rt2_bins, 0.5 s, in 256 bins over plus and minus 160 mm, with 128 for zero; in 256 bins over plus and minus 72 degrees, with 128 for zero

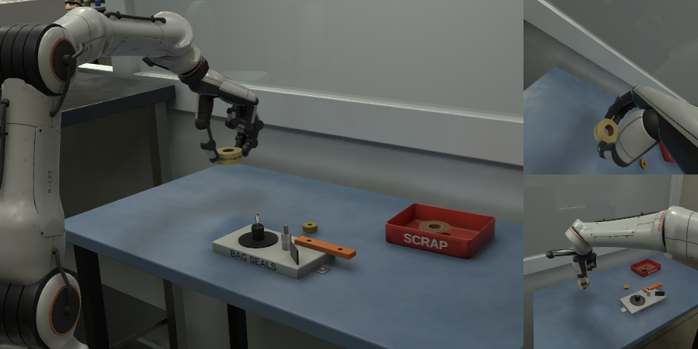R 653 216 132, 1 0 -100, 99 -14 1, 50, tips 22 31 176, 33 102 178, 9 102 178, -14 61 79, -31 60 72. Base. Camera -379 -959 569, 66 69 -30, 71 -70 -5

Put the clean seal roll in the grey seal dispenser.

0 71 34 128 128 128 139 190 128 128 128 128 128 128 128 128 128 128 128 128 128 128 128 128 128 128
